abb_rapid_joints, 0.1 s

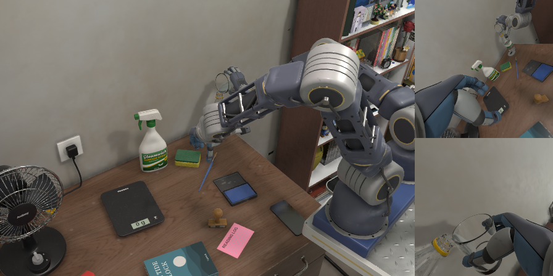R joints 17 79 32 79 12 -76 -35, 936 -191 250, 73 -35 -59, 53 -26 81, 70, tips 13 -1 105, 18 81 106, 3 80 105, -11 79 102. L joints 76 26 51 124 29 17 -78, 610 290 390, 0 0 -100, -94 35 0, 48, tips 12 -9 104, 20 -69 105, 6 -69 105, -8 -34 55. Torso joints 667. Camera -73 1008 1263, 52 -56 -64, -72 -69 2
T_ROB_R: MoveAbsJ [17.2,79.4,32.1,78.8,12.5,-75.6,-35.4], vmax, fine, tool0;
T_ROB_R: g_MoveTo 69.7;
T_ROB_R: Set_thumb [12.6,-1.4,104.7];
T_ROB_R: Set_index [17.7,81.4,105.6];
T_ROB_R: Set_middle [3.1,80.3,105.4];
T_ROB_R: Set_ring [-10.5,78.6,102.1];
T_ROB_L: MoveAbsJ [75.5,26.3,51.4,124.0,29.1,16.5,-78.4], vmax, fine, tool0;
T_ROB_L: g_MoveTo 47.8;
T_ROB_L: Set_thumb [12.3,-8.9,104.1];
T_ROB_L: Set_index [20.1,-69.1,105.3];
T_ROB_L: Set_middle [5.5,-69.5,105.4];
T_ROB_L: Set_ring [-8.1,-33.5,55.2];
Set_torso [667.4];

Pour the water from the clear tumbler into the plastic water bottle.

T_ROB_R: MoveAbsJ [16.8,79.1,31.6,78.7,12.9,-75.9,-36.7], vmax, fine, tool0;
T_ROB_R: g_MoveTo 54.8;
T_ROB_R: Set_thumb [12.9,38.7,99.8];
T_ROB_R: Set_index [17.8,60.7,106.5];
T_ROB_R: Set_middle [3.7,68.7,105.0];
T_ROB_R: Set_ring [-10.9,73.1,102.3];
T_ROB_L: Set_thumb [11.7,-8.2,103.8];
T_ROB_L: Set_index [20.2,-69.6,105.3];
T_ROB_L: Set_middle [5.6,-69.3,105.4];
